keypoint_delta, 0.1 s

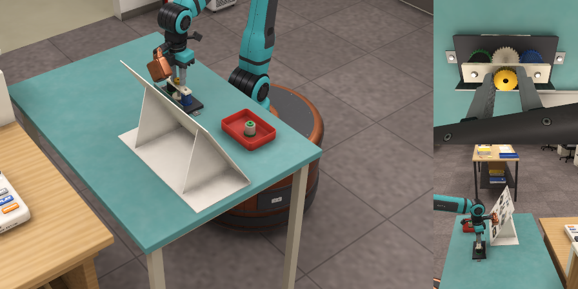R -133 1128 1679, 0 100 0, 78 0 -63, 28. Base. Camera 2012, 0 64 77, 100 1 0

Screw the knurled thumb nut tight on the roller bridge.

R500500500527500506475500493 B500500500
